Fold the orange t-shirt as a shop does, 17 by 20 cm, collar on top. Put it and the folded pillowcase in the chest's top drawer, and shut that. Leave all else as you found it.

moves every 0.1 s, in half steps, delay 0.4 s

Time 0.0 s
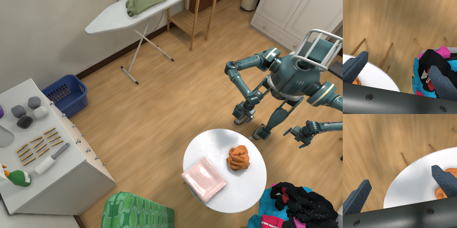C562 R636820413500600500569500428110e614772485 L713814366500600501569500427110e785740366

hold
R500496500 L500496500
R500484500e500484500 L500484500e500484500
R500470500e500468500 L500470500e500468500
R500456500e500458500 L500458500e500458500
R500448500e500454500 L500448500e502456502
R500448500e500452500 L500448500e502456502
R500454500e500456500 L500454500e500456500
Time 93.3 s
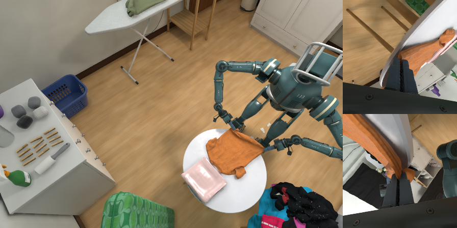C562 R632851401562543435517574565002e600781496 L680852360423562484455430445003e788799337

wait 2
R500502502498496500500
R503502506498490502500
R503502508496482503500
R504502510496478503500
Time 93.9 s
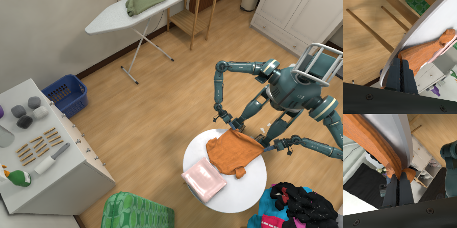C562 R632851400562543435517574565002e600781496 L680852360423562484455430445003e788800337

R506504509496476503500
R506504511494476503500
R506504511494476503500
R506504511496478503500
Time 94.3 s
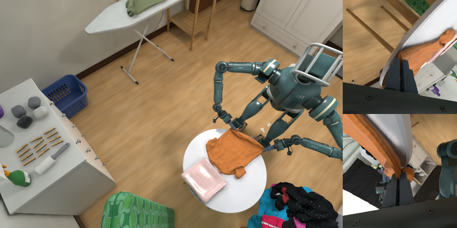C562 R632851402568542440511575565002e600782495 L680852360423562484455430445003e788800337

R503502508496482503500
R503502506496486503500
R501500504498492502500
R500500502
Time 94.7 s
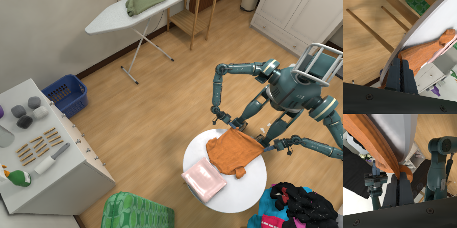C562 R634852404576542451498578563002e599783491 L680852360423562484455430445003e788800337

hold
hold
hold
hold
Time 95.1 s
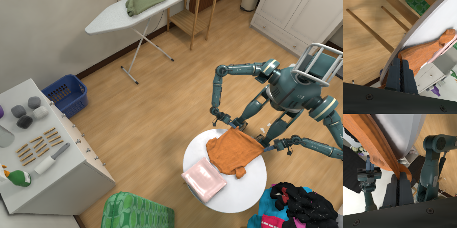C562 R634852405580542457492579561002e599783488 L680852360423562484455430445003e788800337

R500500498
hold
hold
hold
R500500500500500500525
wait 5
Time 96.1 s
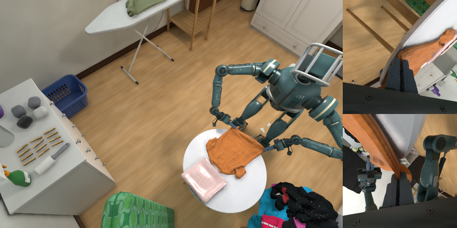C562 R634852405580542456492579561002e599783488 L680852360423562484455430445003e788800337

hold
hold
hold
hold
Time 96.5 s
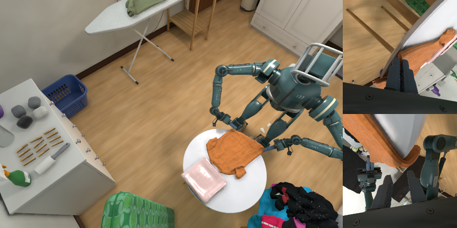C562 R634852405580542456492579561027e599783488 L680852360423562484455430445003e788800337

hold
hold
hold
hold
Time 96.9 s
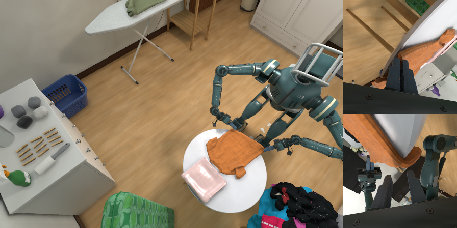C562 R634852405580542456492579561027e599783488 L680852360423562484455430445003e789800337

hold
hold
hold
hold
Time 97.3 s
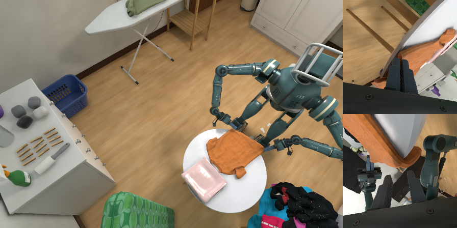C562 R634852405580542456492579561027e599783488 L680852360423562484455430445003e789800337

hold
hold
R485492508500500500503
R468484517500500500506
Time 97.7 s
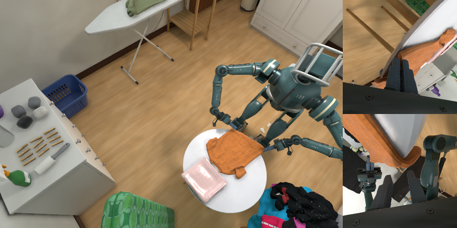C562 R634852405580542456492579561027e599783488 L680852360423562484455430445003e789800337

R459478519502506498500
R462476514503512493500
R472478505504522487500
R485482494503530483500
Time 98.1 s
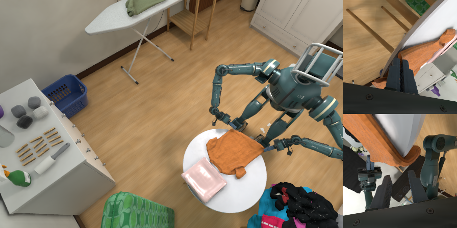C562 R632851406580542456492579561033e599783488 L680852359423562484455430445003e789800337

R490486491503532483500
R490486489503532483500
R490486489503534483500
R490486491503534483503
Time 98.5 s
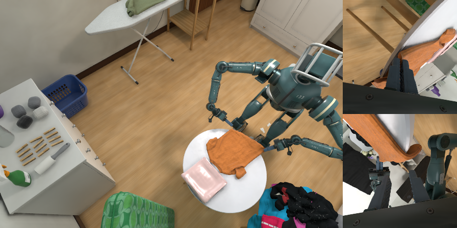C562 R625847408576538448504577563033e600781494 L680852360423562484455430445003e789800337

R490486491503532483500
R488488490503532483500
R489488492503532483500
R489486492503532483500
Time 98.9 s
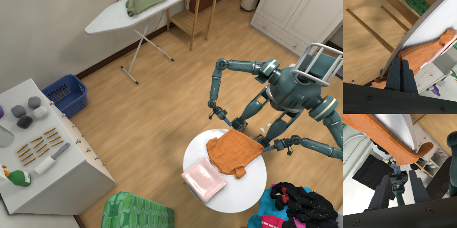C562 R623844406566531431529574561033e601782502 L680852360423562484455430445003e789800337

R489486492503532483500
R487486492503534483500
R487488492503534483500
R489488492503532483503
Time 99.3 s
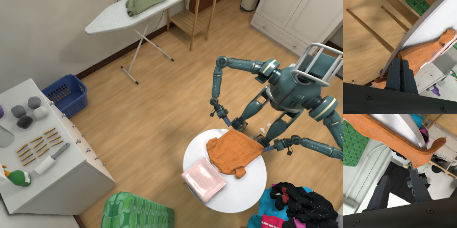C562 R621841404552525418552567553036e603783509 L680852360423562484455430445003e789800337

R487488494503532483500
R487486494503534483500
R487488494503534483500
R487490496504530485500
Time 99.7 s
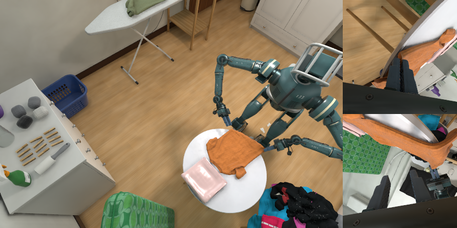C562 R618838402533522408571558540036e605785516 L680852360423562484455430445003e789800337

R492494499503518491500
Re510520511
hold
Re507516505
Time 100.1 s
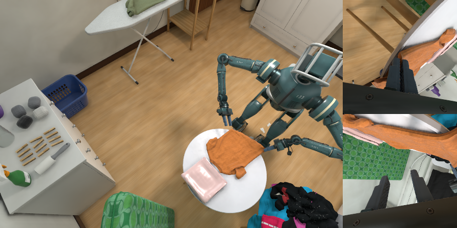C562 R615836401513522403585547522039e609790521 L680852360423562484455430445003e789800337

hold
R500502500e509518505
Re507514505
R498498498501508496500
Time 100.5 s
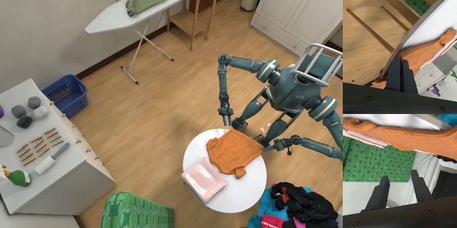C562 R615835401508523403587545518039e611794524 L680852360423562484455430445003e789800337

R493492493502520489500
R491490493504528485500
R487490496503532483500
R484488499503534483500e547574502
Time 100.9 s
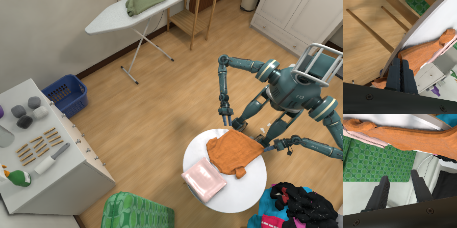C562 R614835401508523403588545518039e613797525 L680852360423562484455430445003e789800337

R484490499503534483500e544570495
R486488498504534485500e540566485
R486490498503534483500e539566475
R488492498502528488500e529550477
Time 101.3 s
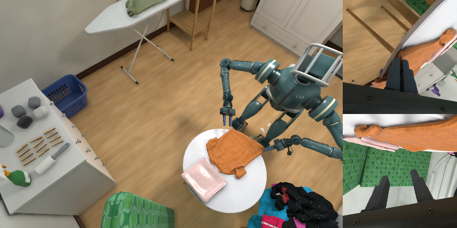C562 R613833400493525403593536503039e620809528 L680852360423562484455430445003e789800337

R494498499501514494500e514524488
hold
hold
hold
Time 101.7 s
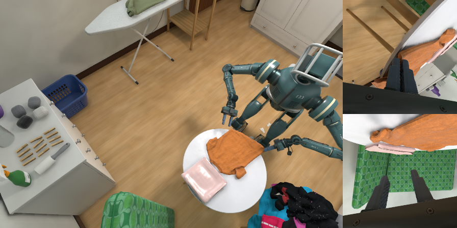C562 R609831399471530409595523478039e628823525 L680852360423562484455430445003e789800337

R496496499501514494503
R492492499502526488500
R490490500501532484500
R488490500503534483500
R488492502503534481500
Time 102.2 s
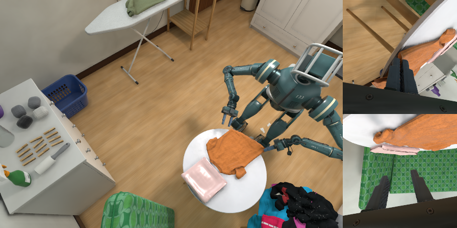C562 R609831399469531410594522475039e630826523 L680852360423562484455430445003e789800337

R488492502503534481500
R488492502503534483500
R490492500503532483503
R496496490506528485500
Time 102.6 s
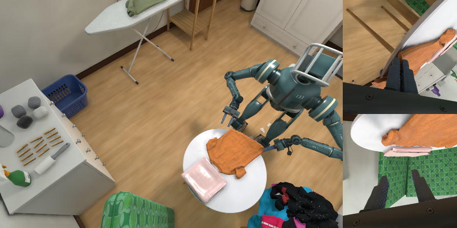C562 R607829399454537419589512455042e635836514 L680852360423562484455430445003e789800337

R502498475506522487500
R514504449506510489500
R524510425509500490500
R531514414509496492500
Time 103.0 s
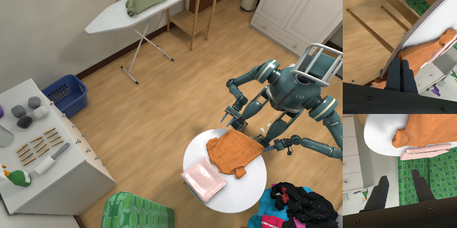C562 R605827399442545433576503436042e639843500 L680852360423562484455430445003e789800337

R531512414509496492500
R531512414509494492500
R531512414509494490500e503480420
R533514414509494490500
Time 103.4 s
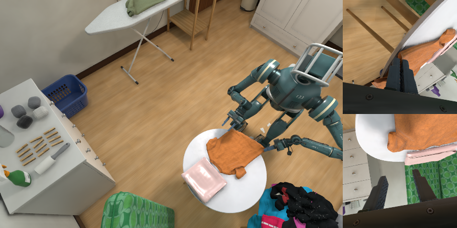C562 R607828389440554441571500429045e640845482 L680852360423562484455430445003e789800337

R531512414509494492503
R531512414509494492500
R531512414509494492500
R531512416507494493500
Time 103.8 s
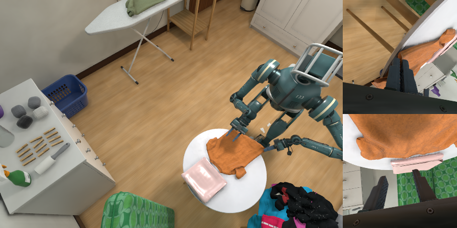C562 R614831371446561442573501432045e642842463 L680852360423562484455430445003e789800337

R531512416507494491500
R533512414509494490500
R532510412509494492500
R533510414507494493500e504428437
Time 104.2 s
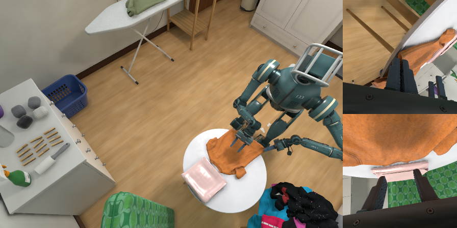C562 R620833355451567445575501434048e645836447 L680852360423562484455430445003e789800337

R531512418507494491500e492416440
R521510432507496493500e496420450
R516506451505496495500e506438461
R508502474e505466481
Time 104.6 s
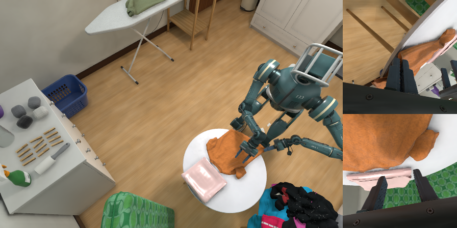C562 R627836334458574448578501438048e650825432 L680852359423562484455430445003e789800337

R503500491
R500500498498500498500
hold
R500502500
